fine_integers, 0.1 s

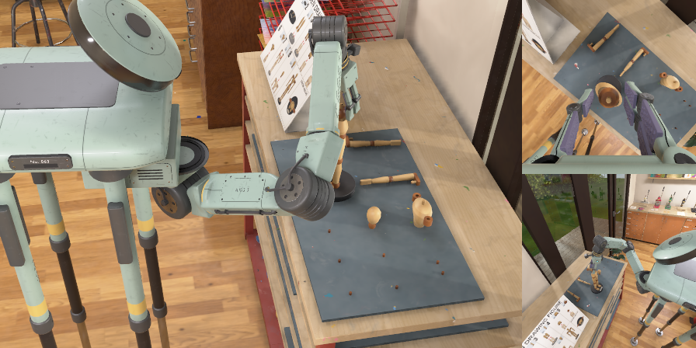R 612 153 277, 21 22 -95, 74 -68 0, 50. Base. Camera 348 -1246 1293, 4 75 -66, 100 -5 1
61182,15269,27712,-27369,-12003,-4311,5020,0,0,0

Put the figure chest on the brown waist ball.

60766,14782,29712,-27376,-12010,-4316,5018,-13,-10,0
